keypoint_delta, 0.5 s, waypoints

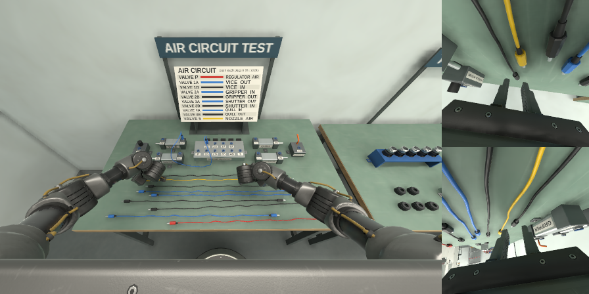R 245 737 403, 68 65 35, -47 0 88, 28. L -433 737 403, -71 64 28, -37 0 -93, 26. Base. Head 0 52. Camera 778, 0 78 62, 100 0 0

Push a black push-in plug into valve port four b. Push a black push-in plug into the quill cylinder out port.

R514507509499500504497499503 L485506506500499499499499499 B500500500
